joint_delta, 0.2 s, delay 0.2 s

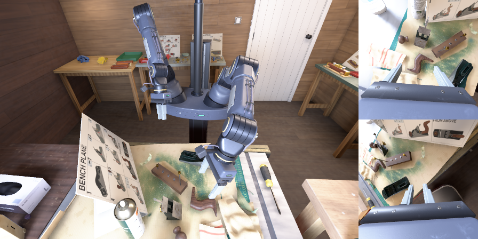R joints -49 14 -29 129 -35 24 80, 400 -109 191, 41 11 -90, -46 -83 -32, 24. L joints -4 62 -6 38 3 71 116, 701 153 172, 15 -31 -94, -89 -46 0, 84. Torso joints 584. Base. Camera 1027 164 670, -77 -23 -59, -25 97 -5

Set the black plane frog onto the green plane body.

R497498499502497502504500 L499497500505500498500500 B532517399
